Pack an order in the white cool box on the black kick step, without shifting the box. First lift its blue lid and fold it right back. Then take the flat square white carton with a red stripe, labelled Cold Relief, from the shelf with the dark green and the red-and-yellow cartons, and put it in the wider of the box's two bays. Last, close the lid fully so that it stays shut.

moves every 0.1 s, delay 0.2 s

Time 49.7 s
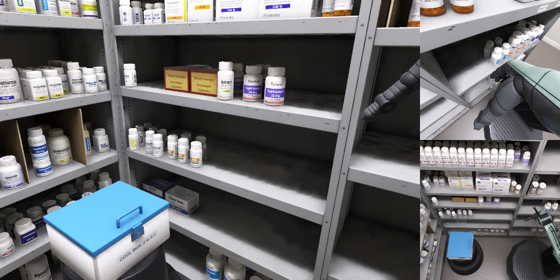C520 R576529349478588541596526494115t519487648i527625649m505626650r484626645e551503243

hold
R493501502499496502500t500503501i500496501m500496500r500496500
R483503506499489506500t500507501i500493501m500493500r500493500
R476503509499484508500t500510501i500491500m500490500r500490500
R473502509499482508500t500511500i500491500m500489500r500490500
R473501510500482508500t500510500i500491500m500490500r500490500
R473500510501482507500t500511501i500494501m500497500r500494500
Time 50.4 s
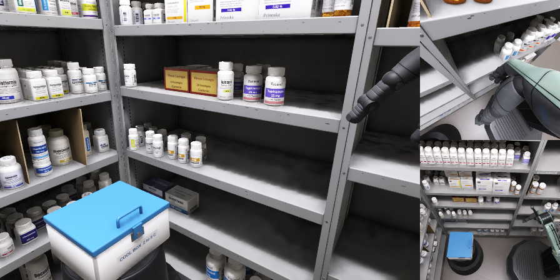C520 R567530352464587535593534511101t520496649i527616650m505617650r484617645e551504245

R472500510502482507500t500501500i500500499m500499500r500499500
R471499511503482506500t500500499i500499500m500498500r500499500
R471498511504482506500t500511500i500495500m500495500
R471498511504482505500t500499500i500498500m500499500
R472497512505482505500t500497500m500499500
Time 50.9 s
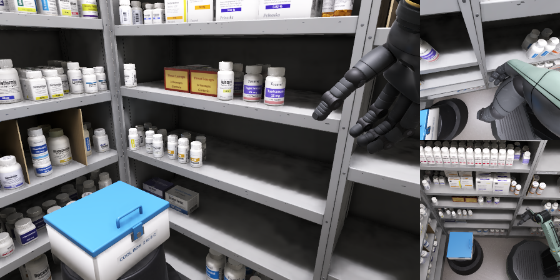C520 R551530357445580522580543542085t520505649i527609650m505609650r484610645e551506249

R472497512506482505500m500501500
R472496512507482504500
R471496512508483504500
R472496513509484504500
R473495513510483503500
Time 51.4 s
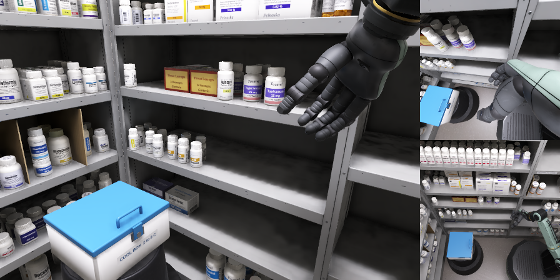C520 R535528364434574509557542570085t519504649i527608650m505608650r484609645e552507254

R473495512510484503500
R473495512511485503500
R473496512512485503500
R474496512512485502500
R474495511513486502500
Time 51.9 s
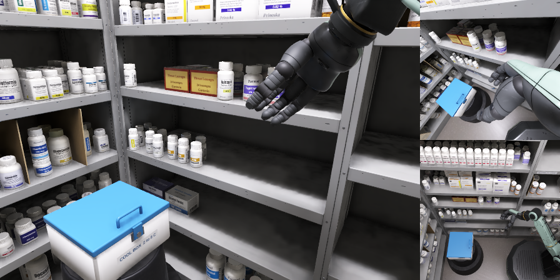C520 R520526371429570501530529591085t519504649i527608650m505608650r484609645e555509259

R474495511513487502500
R475496510514487502500
R476496510515488502500
R477497510515489502500
R477497510516489501500
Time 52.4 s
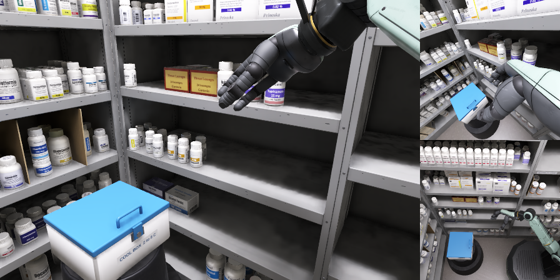C520 R506524377428569499504505600085t519504649i527608650m505608650r484609645e556510264

R477497509517490501500
R478496508517491501500
R478497507517492501500
R479497506517492501500
R479497505518493501500
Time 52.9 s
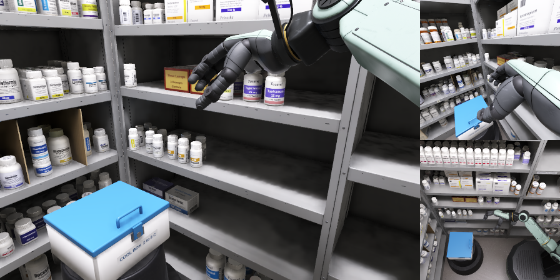C520 R494522383427568506484475596085t519504649i527608650m505608650r484609645e557511268

R479496505518494501500
R479496503518494500500
R479496501518495500500
R480496499518496500500
R480495498519496500500
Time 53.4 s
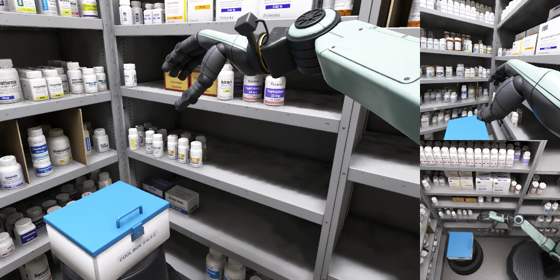C520 R482520386427565519472445579085t519504649i527608650m505608650r484609645e558511271

R480495496519496500500
R480495496518497499500
R479493495518498499500
R478493494519498499500
R479492493519498498500
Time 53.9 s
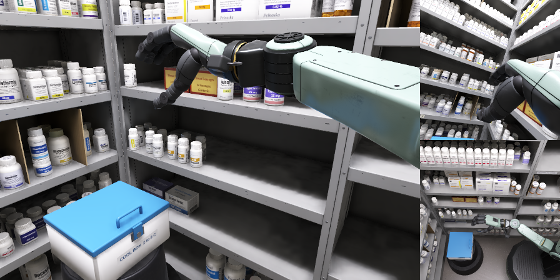C520 R472517386426558534466424556085t519504649i527608650m505608650r484609645e559511273

R479492493518499498500
R484494494514500499500
R492498497507500499500
hold
hold
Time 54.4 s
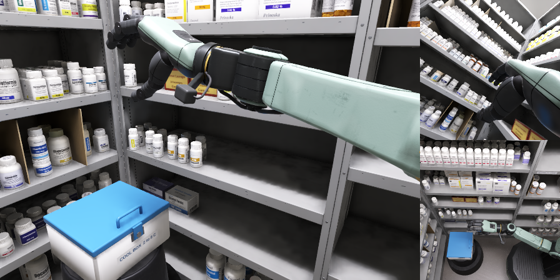C520 R461512383428547551462412528085t519504649i527608650m505608650r484609645e560511275

hold
hold
R500503500e500503500
R500507500e500507500
R500510500e500511500
R500513500e500514500
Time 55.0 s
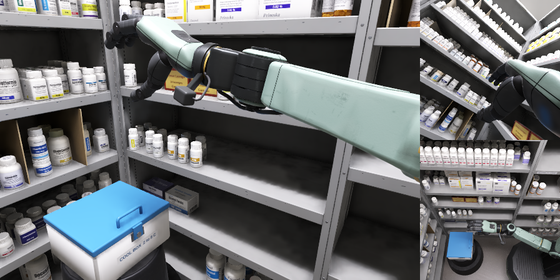C520 R461513383428547551462412527085t519504649i527608650m505608650r484609645e559512276

R500516500e500517500
R500520500e500519500
R500523500e500520500
R500526500e500520500
R500523500e500520500
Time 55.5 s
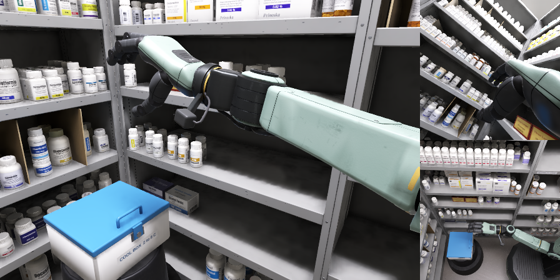C520 R461521383428547551462412527085t519504649i527608650m505608650r484609645e559520276

R500520500e500520500
R500519500e500520500
R500520500e500520500
R500521500e500520500
R500519500e500520500
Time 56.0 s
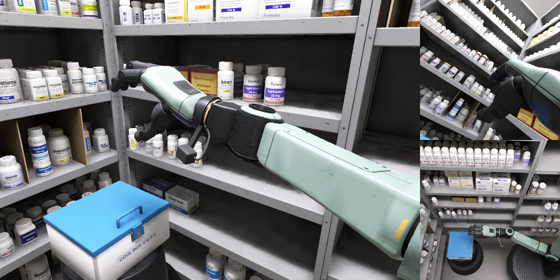C520 R461532383428547551462412527085t519504649i527608650m505608650r484609645e559531276

R500519500e500520500
R500519500e500520500
R500521500e500520500
R500520500e500520500
R500520500e500520500
